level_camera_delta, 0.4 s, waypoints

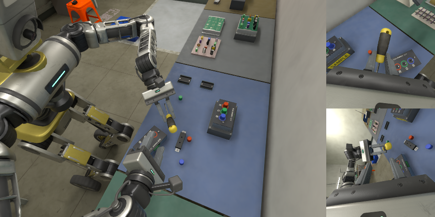R -43 469 213, 21 38 90, 42 80 -44, 49. L -3 544 350, 36 69 -64, -93 22 -28, 23. Base. Camera 1382, -4 81 58, 100 4 0

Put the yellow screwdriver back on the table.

R487522477484509492500 L522537546507437532490 B500500500
